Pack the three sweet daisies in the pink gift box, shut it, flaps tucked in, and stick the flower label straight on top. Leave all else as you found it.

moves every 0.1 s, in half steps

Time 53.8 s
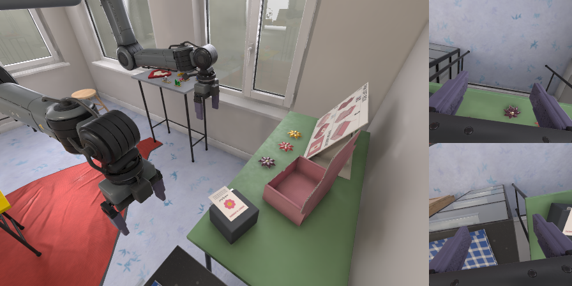C538 R456601315500600500558500581094e374540353 L491599428500600500558500581094e411553470

hold
B500504494
B499515479
B498528461
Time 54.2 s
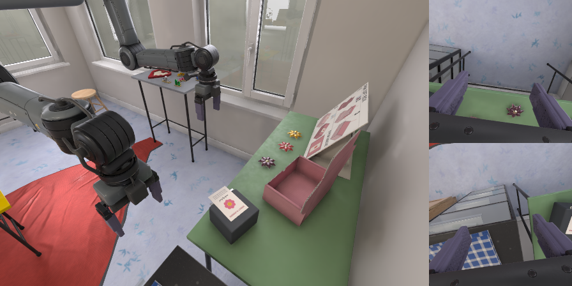C538 R453601314500600500562500579094e373540355 L493599425500600500562500579094e414553471

B498536450
B498536450
B498529460
B498516478
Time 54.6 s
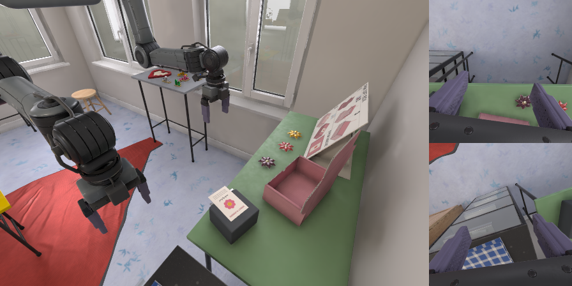C538 R446601315500600500572500570094e371540366 L500599420500600500572500570094e427553475

B498508488
B497513480
B494525463
B492535451
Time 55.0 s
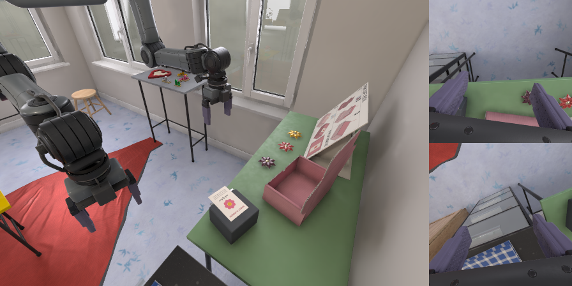C538 R439601316500600500577500564094e370540372 L501599416500600500577500564094e433553477

B491536450
B493529459
B496516477
B497508488
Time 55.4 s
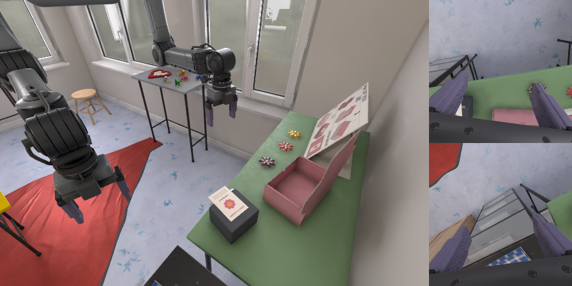C538 R432601319500600500583500555094e368540383 L504599412500600500583500555094e444553480

B494512480
B489524463
B486532451
B486533450
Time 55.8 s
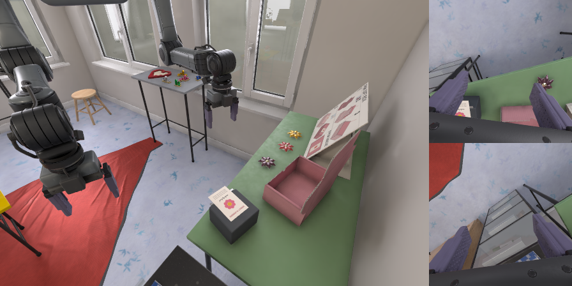C538 R422601324500600500589500545094e366540393 L504599408500600500589500545094e451553482

B488528459
B493516476
B496508487
B492510481
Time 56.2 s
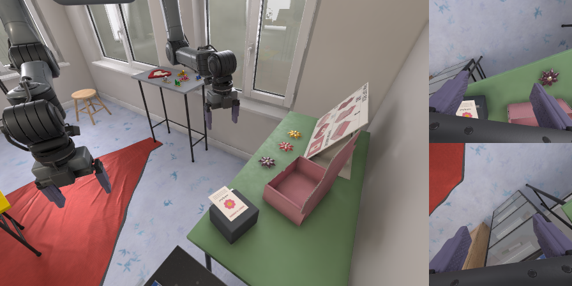C538 R416601328500600500592500539094e366540403 L504599405500600500592500538094e458553483

B485520465
B480528452
B480530449
B483525458
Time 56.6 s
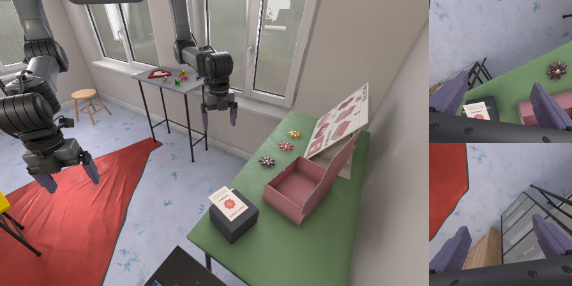C538 R403601338500600500597500525094e364540417 L502599403500600500597500525094e466553486

B490515475
B495507487
B491509482
B482517465
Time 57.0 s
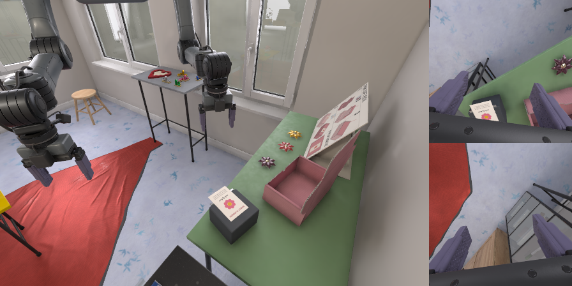C538 R397601342500600500598500519094e364540425 L499599401500600500598500519094e470553486

B475524452
B474525450
B478521459
B487512476
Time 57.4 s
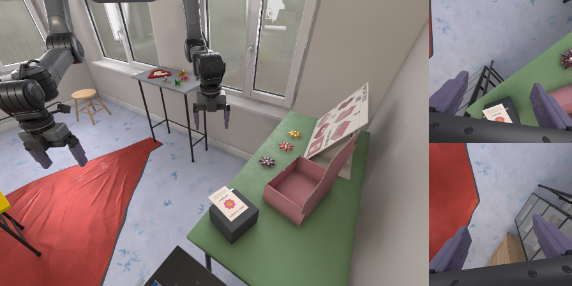C538 R386601358500600500600500506094e363540444 L495599401500600500600500506094e477553489

B493506488
B490507482
B480513465
B472519452
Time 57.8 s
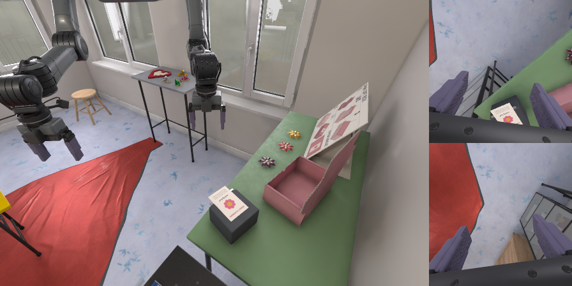C538 R378601366500600500600500498094e363540453 L490599401500600500600500498094e480553491

B470521449
B475518457
B485511474
hold
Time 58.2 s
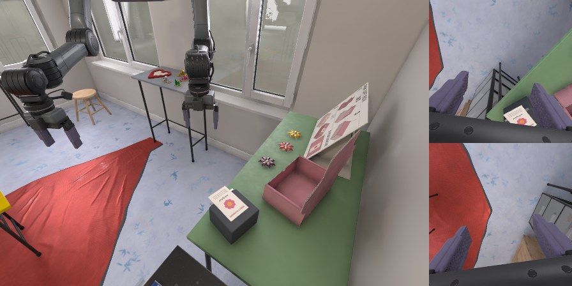C538 R370602381500600500599500487094e364540470 L486599403500600500599500487094e485553493

hold
hold
hold
hold
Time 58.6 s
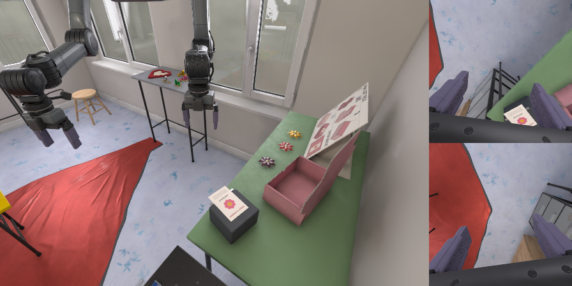C538 R370601380500600500599500487094e364540470 L486599403500600500599500487094e485553493

hold
L533480500490510493500
L567460500479518489500
L580452505475520486500
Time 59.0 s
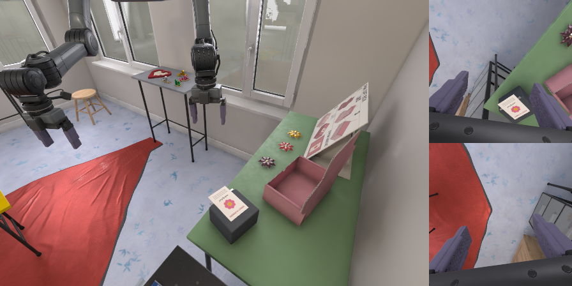C538 R370601380500600500599500487094e364540470 L495594403505599490598493479094e487553497

L577452502475522486500
L578452501478522486500
L577452502480522487500
L579452504486522489500
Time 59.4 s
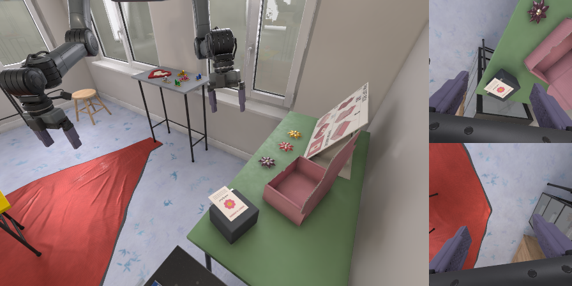C538 R370601380500600500599500487094e364540470 L512583404511595472591479465094e487553504

L579450506490522489500
L582448506495522490500
L583450508502522489500
L584448507507522490500
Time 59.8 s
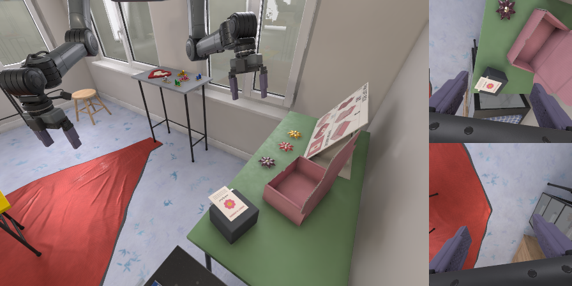C538 R370601380500600500599500487094e364540470 L530572406513594469582472450094e479553497

L586446508509520489500
L586448511514522490500
L588448515515522491500
L588446512515522491500
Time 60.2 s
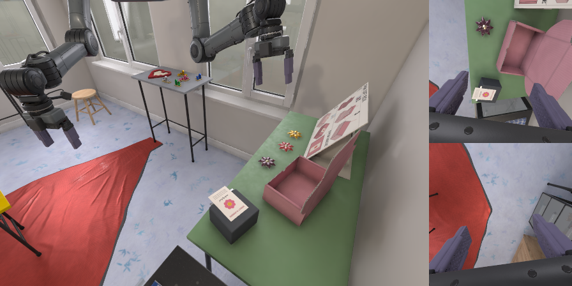C538 R370601380500600500599500487094e364540470 L547562408515596474572472436094e486551482

L582448510515520491500
L551468507510512495500
L517490504
hold
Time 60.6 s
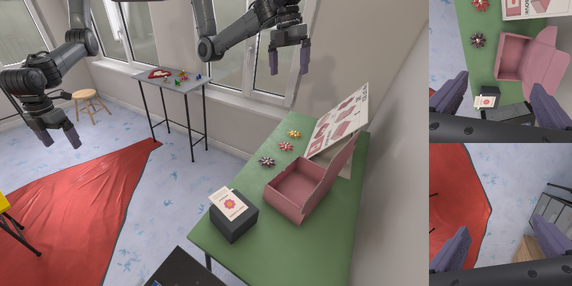C538 R370601380500600500599500487094e364540470 L558555410516597480564475428094e495549474

hold
hold
R500504500 L500504500
R500512500e500512500 L500512500e502512504
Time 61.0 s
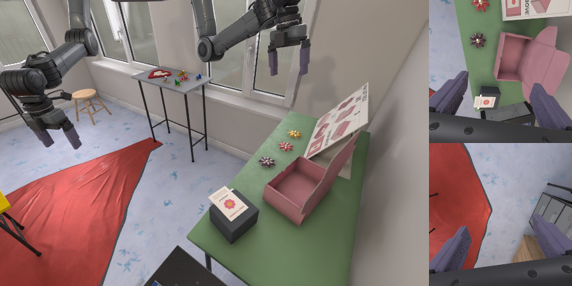C538 R370602380500600500599500487094e364540470 L558555409516597480564474428094e495549475

R500520500e500522500 L500520500e502524504
R500526500e500530500 L500528500e500530500
R500532500e500536500 L500534500e498536499
R500540500e500540500 L500540500e499542502
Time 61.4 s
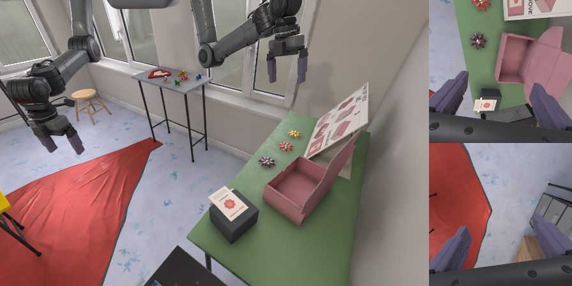C538 R370607380500600500599500487094e364546470 L558561409516597480564474428094e495555475

R500548500e500542500 L500546500e498542503
R500552500e500540500 L500550500e497542505
R500548500e500540500 L500550500e497542505
R500542500e500540500 L500544500e499540502
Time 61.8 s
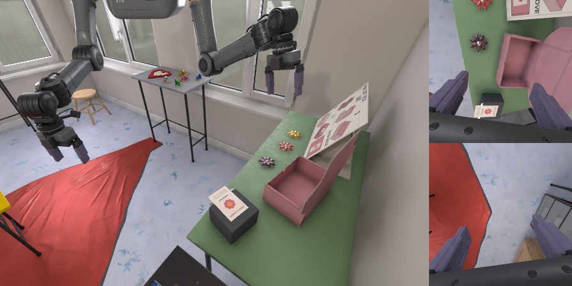C538 R370619380500600500599500487094e364555470 L558573410516597480564474428094e495564476

R500540500e500540500 L500540500e500540500
R500538500e500540500 L500536500e501540498
R500538500e500540500 L500538500e500540500
R500538500e500540500 L500538500e500540500
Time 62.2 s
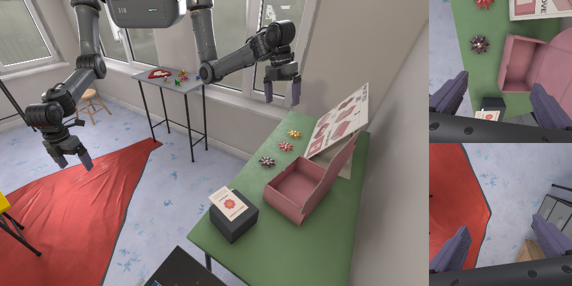C538 R370628380500600500599500487094e364564470 L558581410516597480564474428094e495573476

R500540500e500540500 L500540500e499540502
R500540500e500540500 L500540500e500540500
R500538500e500540500 L500538500e498540499
R500540500e500540500 L500540500e500540500
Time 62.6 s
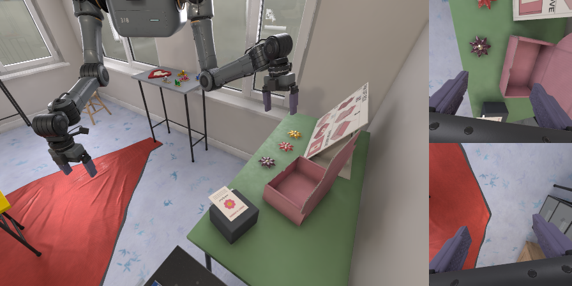C538 R370637380500600500599500487094e364573470 L558590410516597480564474428094e495582476

R500542500e500540500 L500540500e499540502
R500540500e500540500 L500540500e500540500
R500538500e500540500 L500538500e500540500
R500540500e500540500 L500540500e500540500
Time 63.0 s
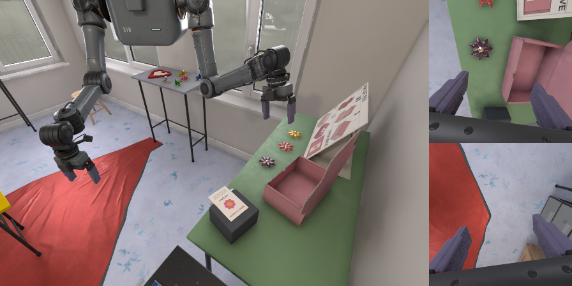C538 R370645380500600500599500487094e364581470 L558598410516597480564474428094e495591476

R500540500e500540500 L500540500e500540500
R500538500e500542500 L500538500e500540500
R500538500e500542500 L500538500e500542500
R500542500e500542500 L500540500e498542499
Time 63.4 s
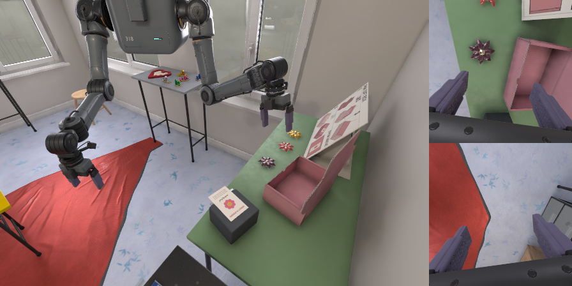C538 R370653380500600500599500487094e364590470 L558607410516597480564474428094e495600476

R500542500e500542500 L500542500e498542499
R500542500e500542500 L500544500e499542502
R500540500e500542500 L500542500e499542502
R500540500e500542500 L500540500e500542500
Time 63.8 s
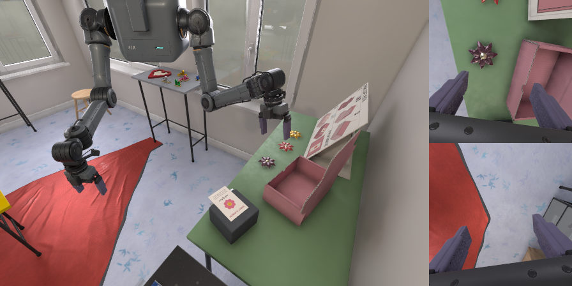C538 R370663380500600500599500487094e364600470 L558616410516597480564474428094e495609476

R500542500e500542500 L500540500e500542500
R500542500e500542500 L500540500e500542500
R500542500e500542500 L500542500e499542502
R500540500e500542500 L500540500e500540500
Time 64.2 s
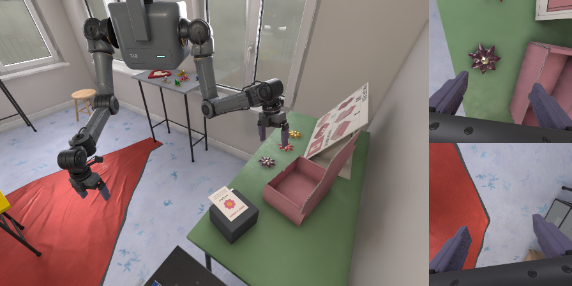C538 R370673380500600500599500487094e364609470 L558626410516597480564474428094e495618476

R500534500e500542500 L500534500e501540498
R500526500e499540502 L501526498e502536494
R500518500e500526500 L501518498e501524496
R500510500e500512500 L500510500e500512500
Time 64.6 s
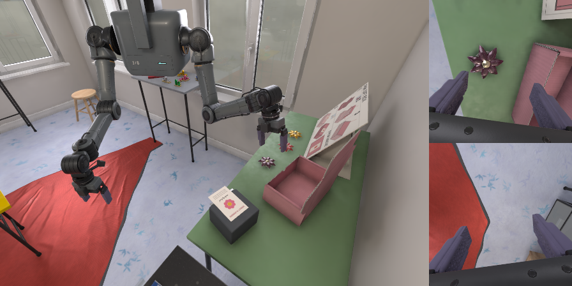C538 R370678380500600500599500487094e364617470 L558631409516597480564474428094e495625475

hold
hold
hold
L498530503508500505500
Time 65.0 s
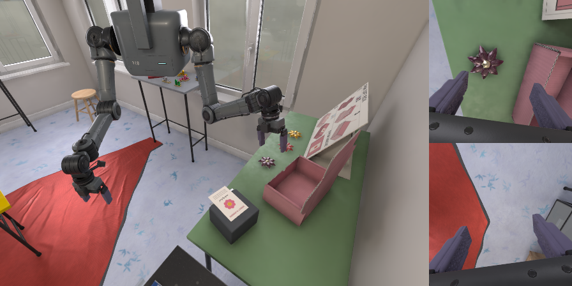C538 R370678380500600500599500487094e364617470 L558632410516597481564475428094e495626475

L496556507516500513500
L496566507519500515500
L496564507519500515500
L496560507517500514500
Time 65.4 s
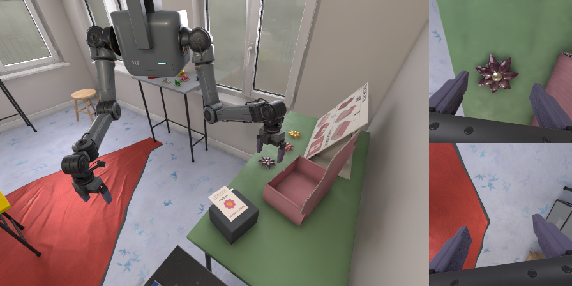C538 R370678380500600500599500487094e364617470 L557646411505600495566493425094e497626475

L495552504514500511500
L497538501507500507500
L500526500
L500522500
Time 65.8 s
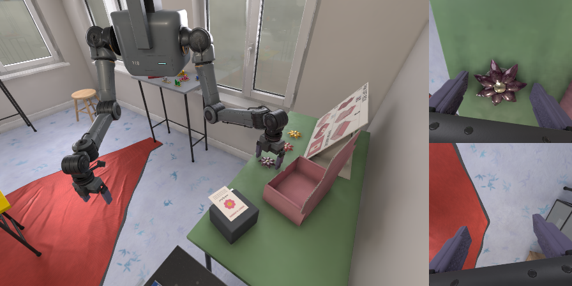C538 R370678380500600500599500487094e364617470 L556654411500600500566500425094e498625475

L499520502
hold
L500510500
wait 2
L500506500
L500504500500500500497
hold
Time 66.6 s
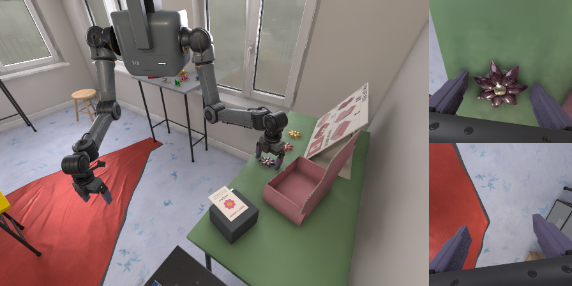C538 R370678380500600500599500487094e364617470 L556655411500600500566500425094e498625475

L500502500500500500497
L499502502500500500497
hold
L499502502500500500497
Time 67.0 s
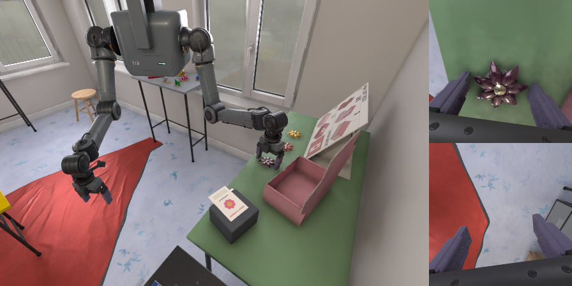C538 R370678380500600500599500487094e364617470 L556655411500600500566500425088e498626475

hold
L500502500500500500497
hold
L500502500500500500497
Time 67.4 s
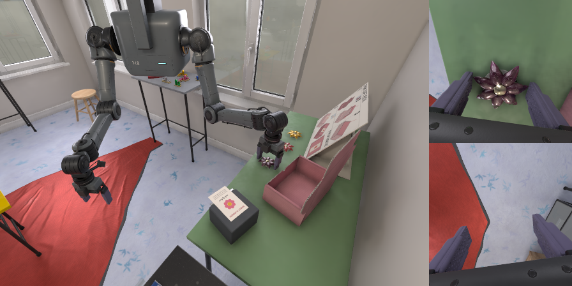C538 R370678380500600500599500487094e364617470 L556655411500600500566500425081e498625475

hold
L500502500500500500497
hold
L500502500500500500497
hold
L500502500500500500497
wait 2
L502464497489500491500
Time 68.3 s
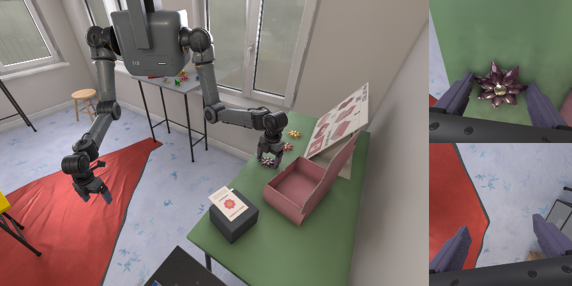C538 R370678380500600500599500487094e364617470 L556655411500600500566500425079e498625475

L504424493479500481500
L505406492474500478500
L506412487475500479500
L507430471483500486500
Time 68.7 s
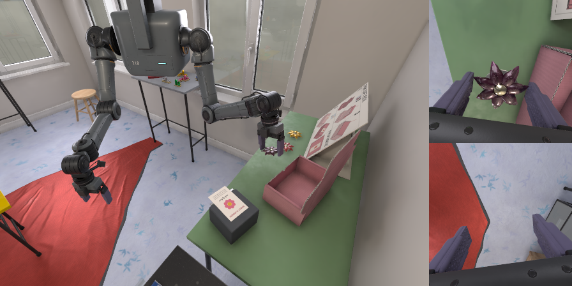C538 R370678380500600500599500487094e364617470 L558635409516597481564475428079e495626477

L508452451490500493500
L512474427499500502500
L513492413506500509500
L513498406511500509500
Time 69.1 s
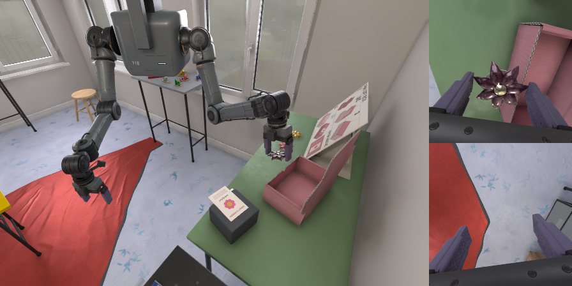C538 R370678380500600500599500487094e364617470 L560631392514597482565477427079e502621467

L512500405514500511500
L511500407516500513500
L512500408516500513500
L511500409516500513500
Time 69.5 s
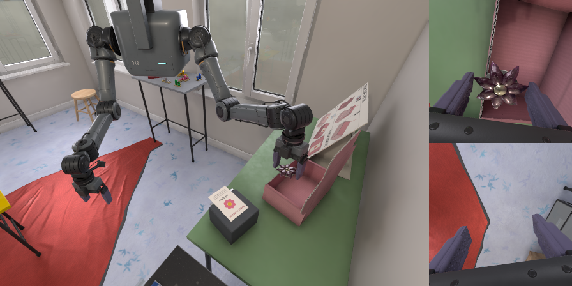C538 R370678380500600500599500487094e364617470 L563631374506600493566491426079e513607450

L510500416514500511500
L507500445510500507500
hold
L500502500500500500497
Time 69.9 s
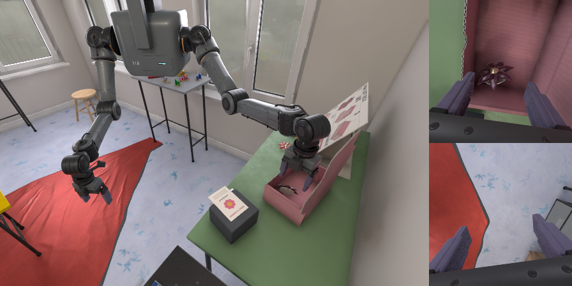C538 R370678380500600500599500487094e364617470 L565631363500600501567500425076e519592439

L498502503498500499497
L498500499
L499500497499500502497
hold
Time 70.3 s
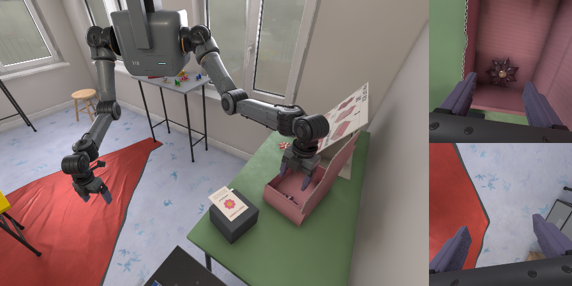C538 R370678380500600500599500487094e364617470 L564631363500600500566500425071e519593439

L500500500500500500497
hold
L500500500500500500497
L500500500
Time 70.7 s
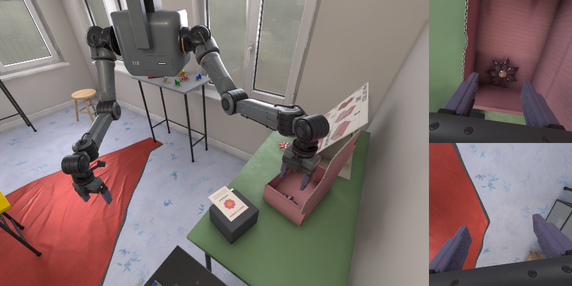C538 R370678380500600500599500487094e364617470 L564631363500600500566500425065e519592439

L498502499500502500514
L497516491500508500500
L492532483500516500527
L493540481500518500500
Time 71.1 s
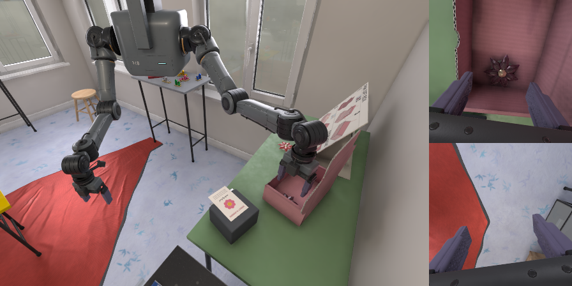C538 R370678380500600500599500487094e364617470 L563635360500600500560500420089e519591438

L494546484500514500500
L497552491500508500500
L498556496
L500554500
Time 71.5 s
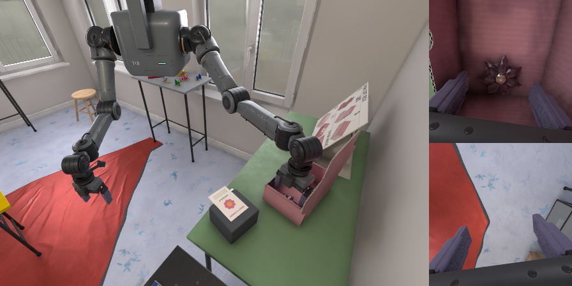C538 R370678380500600500599500487094e364617470 L563646358500600501556500417092e520590438

L500546500
L500536500
L502526501
L502514501
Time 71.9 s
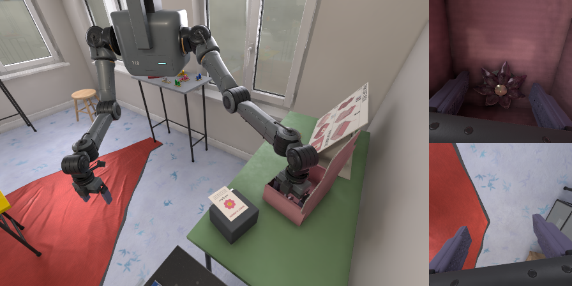C538 R370678380500600500599500487094e364617470 L563654359500600500556500417091e520589438

hold
hold
L500502500500500500497
hold
hold
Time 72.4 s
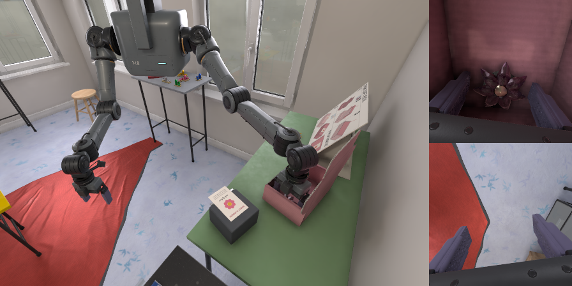C538 R370678380500600500599500487094e364617470 L563654358500600500556500417088e520589438

L500502500500500500497
hold
L500502500500500500497
hold
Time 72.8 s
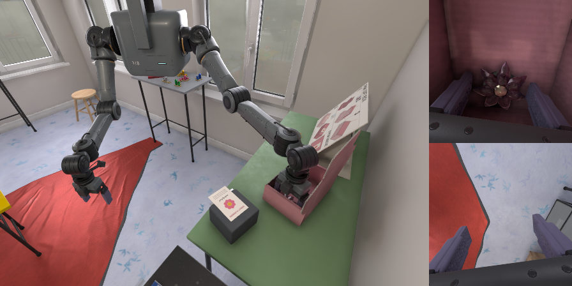C538 R370678380500600500599500487094e364617470 L563654358500600500556500417082e520589438

L499502502500500500497
hold
L499502502500500500497
hold
L500502500500500500497
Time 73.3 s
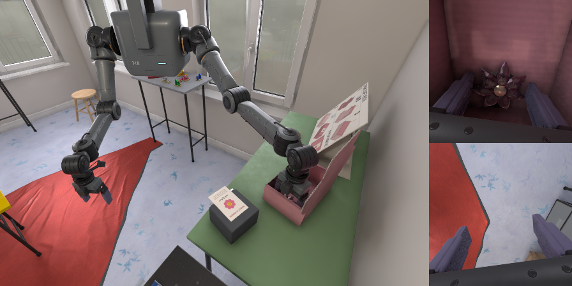C538 R370678380500600500599500487094e364617470 L563654358500600500556500417079e520590438

L500502500500500500497
L500502500500500500497
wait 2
L506496506
L514492511
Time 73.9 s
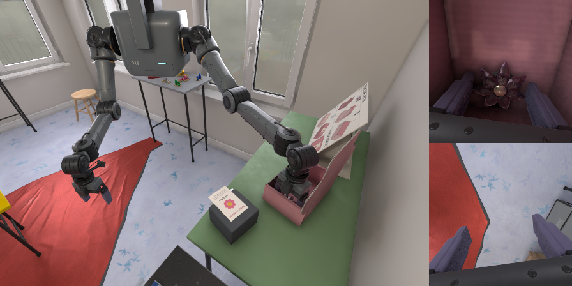C538 R370678380500600500599500487094e364617470 L563654359500600500556500417079e521590438

L517496514
L517504511500500500511
L508506505
hold
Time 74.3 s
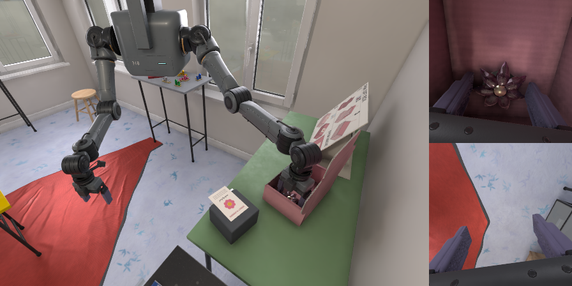C538 R370678380500600500599500487094e364617470 L566654361500600500556500417079e522590439

hold
hold
hold
hold
hold
